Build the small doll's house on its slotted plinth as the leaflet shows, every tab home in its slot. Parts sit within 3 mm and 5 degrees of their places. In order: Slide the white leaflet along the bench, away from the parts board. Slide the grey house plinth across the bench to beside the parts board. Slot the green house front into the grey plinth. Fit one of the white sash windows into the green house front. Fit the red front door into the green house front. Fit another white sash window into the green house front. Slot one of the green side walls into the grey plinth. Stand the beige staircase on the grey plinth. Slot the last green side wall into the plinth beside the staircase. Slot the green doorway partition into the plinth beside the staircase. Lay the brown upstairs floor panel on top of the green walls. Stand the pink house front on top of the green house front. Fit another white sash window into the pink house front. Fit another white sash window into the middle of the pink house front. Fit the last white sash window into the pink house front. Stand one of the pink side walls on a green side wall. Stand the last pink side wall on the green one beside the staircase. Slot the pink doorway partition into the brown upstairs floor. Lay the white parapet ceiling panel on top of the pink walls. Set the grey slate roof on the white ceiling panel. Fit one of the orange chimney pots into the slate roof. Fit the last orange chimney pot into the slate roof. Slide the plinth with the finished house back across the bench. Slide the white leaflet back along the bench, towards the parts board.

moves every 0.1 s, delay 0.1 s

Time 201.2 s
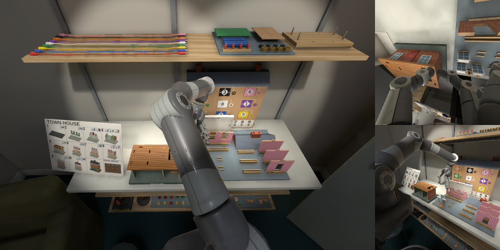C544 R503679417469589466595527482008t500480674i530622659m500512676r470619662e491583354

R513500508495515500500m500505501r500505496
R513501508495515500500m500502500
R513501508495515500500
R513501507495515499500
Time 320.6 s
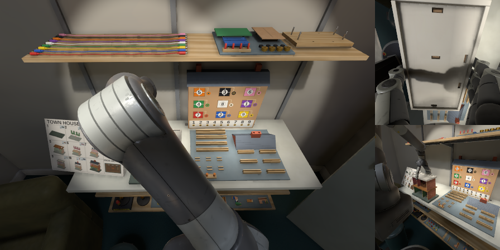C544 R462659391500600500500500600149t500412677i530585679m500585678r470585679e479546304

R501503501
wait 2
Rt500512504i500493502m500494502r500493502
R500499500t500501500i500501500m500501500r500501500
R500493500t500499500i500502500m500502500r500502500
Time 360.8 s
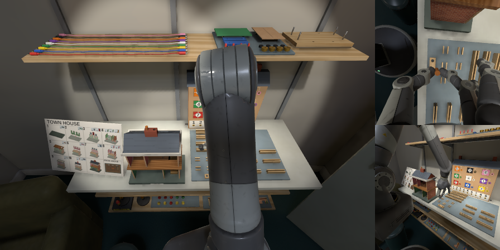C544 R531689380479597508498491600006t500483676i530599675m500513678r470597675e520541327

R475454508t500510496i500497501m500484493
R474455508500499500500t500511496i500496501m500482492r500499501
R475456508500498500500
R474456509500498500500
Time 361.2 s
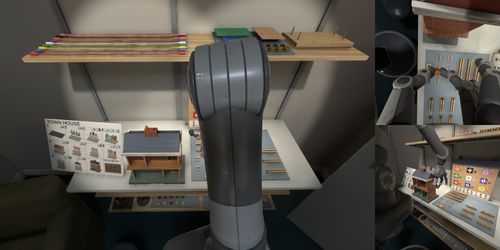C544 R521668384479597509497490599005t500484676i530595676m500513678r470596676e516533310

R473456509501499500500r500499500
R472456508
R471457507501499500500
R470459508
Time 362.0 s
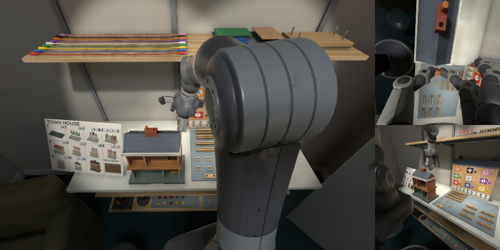C544 R492632391480597512493486599005t500484676i530594676m500513678r470594676e521527292

R451493499505499502500t500506497m500489495
R453500496506500502500t500504498m500492497
R463504495505500501500t500506498m500491496
R475505496504500501500t500507498m500489496
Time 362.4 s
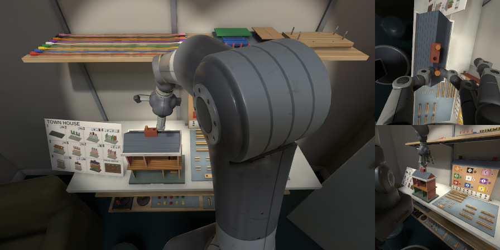C544 R471629391479596520493478597006t500483675i530594677m500513678r470594676e518527291

R487503498t500506498m500491496
Rt500505498i500501499m500493497r500501500
Ri500502499r500502499
Rm500492497r500502499
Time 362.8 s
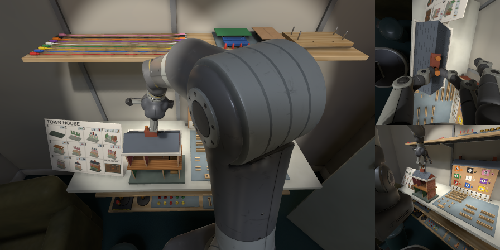C544 R466630390478595522493476597006t500483676i530594676m500513678r470595676e517528290

Ri500502499
hold
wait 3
R501504500499499501500
R501508501498499501500
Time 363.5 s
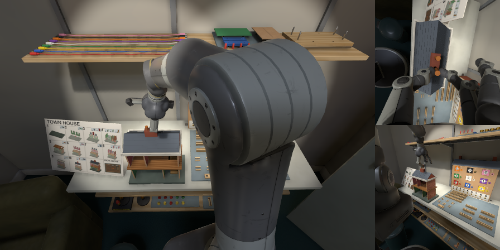C544 R466630390477595522493476597006t500483675i530597675m500513678r470597675e517528290

R500508501
R500506500
hold
R501501499
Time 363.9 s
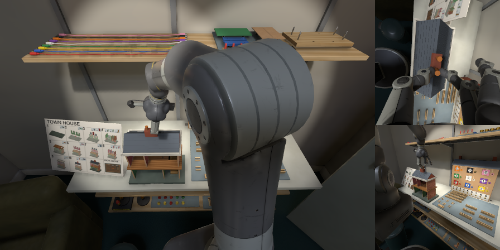C544 R467634390477595520492478597006t500483675i530597675m500513678r470597675e516528292

R500501499
R499500499499500500500
R499500500496500500500
R500501502493500499500
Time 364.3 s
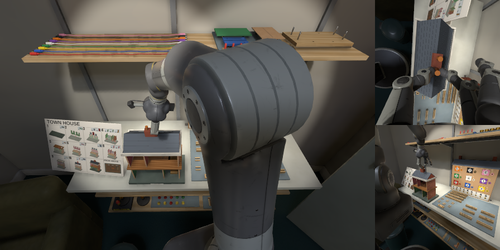C544 R467634390477596518492480598006t500483675i530597675m500513678r470597675e515528293

R500501503492500499500e484506512
R499502503493500500500
R499503502494500500500t500505498m500490496
R501503502495500499500t500507498i500499500m500488495r500499500
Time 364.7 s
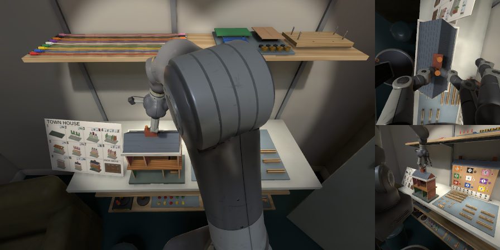C544 R467634391478597507492491599006t500484675i530597675m500513678r470597675e509531298

Rt500508497i500499501m500486494r500499501
Rt500509497i500499501m500485494r500499501
R500501500t500510496i500499501m500483493r500499501
Rt500509497m500485494
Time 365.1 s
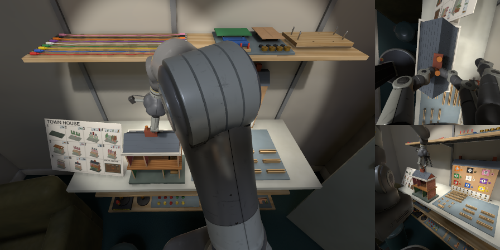C544 R466634391478597505492493599005t500484675i530596676m500513678r470596676e508531299

Rt500505498i500499500m500491496r500499500
Rt500502499i500500499m500497499r500500499
Rt500499500i500501500m500501500r500501500
Rt500498500m500502500
Rt500497500m500503500
Rt500496500m500504500
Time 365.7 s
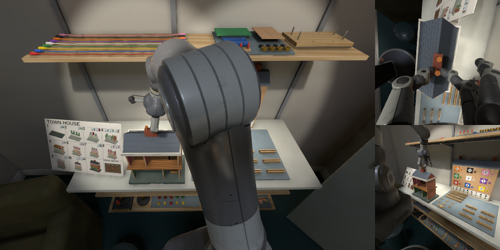C544 R466635391478597505492493599009t500482676i530597676m500514678r470596676e508531299

Rt500493500i500513492m500507500r500513492
Rt500495500i500520487r500516491
Rt500497500i500520487r500516490
Ri500515489r500516489
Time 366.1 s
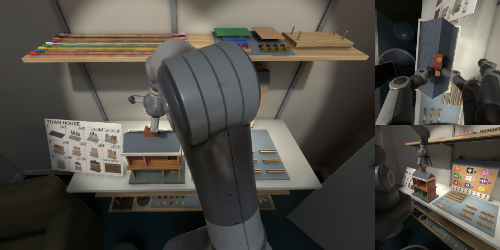C544 R466635391478597505492493599022t500476676i530610668m500521678r470609669e508531299

Ri500510492r500513490
Ri500507494r500510492
R501499500
R501493500502500501500r500502498
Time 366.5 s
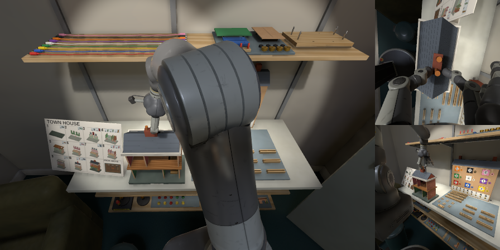C544 R466635391478597505492493599023t500476676i530623658m500522678r470623659e508531299

R501487500505500501500
R501484499506500501500
R500486499505500501500r500503497
R499493500
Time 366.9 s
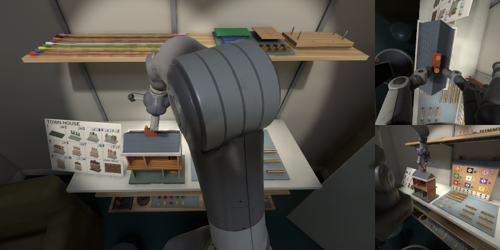C544 R467629391477597512492486599023t500476676i530624657m500522678r470622659e513529294

R500498501i500501500
hold
R500500500t500504500m500496500r500502498
Rm500495500
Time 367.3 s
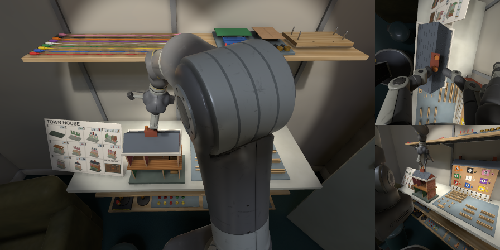C544 R467628391477596513492485599023t500476676i530625656m500522678r470622659e513529294

Rt500504500
Rt500504500m500495500r500503497
Rt500504500m500495500
Rt500504500m500495500
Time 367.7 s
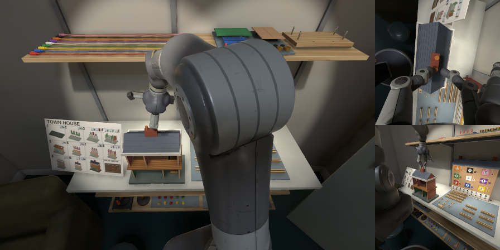C544 R467628391477596513492485599014t500480676i530625657m500517678r470621660e513529294

Rt500504500m500495500
Rt500504500m500495500
Rt500504500m500495500
Rt500504500m500495500
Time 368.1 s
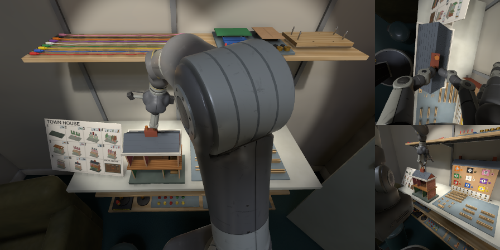C544 R467628391477596513492485599002t500485676i530625657m500510678r470621660e513529294

R500501500t500504500m500497500
R500504500t500504500
R500507500t500503499m500494498r500503497
R501508500t500506497i500497503m500489495r500501499
